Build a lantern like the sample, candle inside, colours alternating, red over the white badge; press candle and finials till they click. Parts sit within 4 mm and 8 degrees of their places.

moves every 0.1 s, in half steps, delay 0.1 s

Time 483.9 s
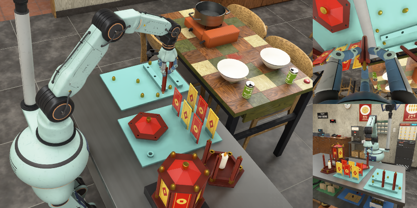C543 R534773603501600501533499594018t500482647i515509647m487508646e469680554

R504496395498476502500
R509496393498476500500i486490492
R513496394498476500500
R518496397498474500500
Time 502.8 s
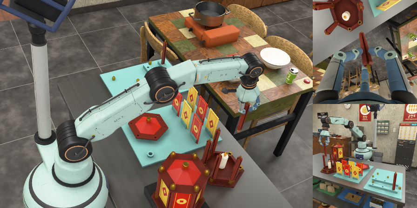C543 R614751523518598510554482582018t500486646i515509646m483510646e519697492

hold
R500514500
R500534500
R500554500
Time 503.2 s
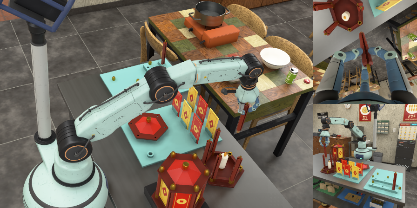C543 R614753523518598510555482582018t500486646i515509646m483510646e519697492

R502572500
R502586500
R502588500t500508496i488493494m512494494
R500588500t500509496i486492493m513493494
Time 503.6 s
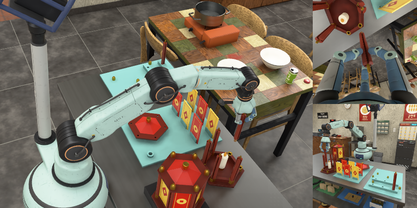C543 R614770524518598510554482582018t500486646i515509646m483510646e520697492

R500576500t500510495m514493493
R500558500
R500540500
R500520500t500508497i487494494m511494495
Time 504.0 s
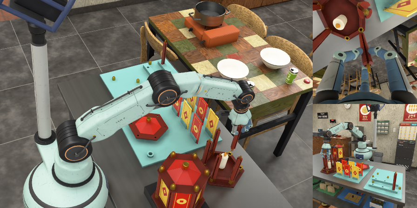C543 R614785524518598510554482582018t500486646i515509646m483510646e522701493

Rt500506498i489495495m509495496
hold
Rt500507497
R498500500i490495495
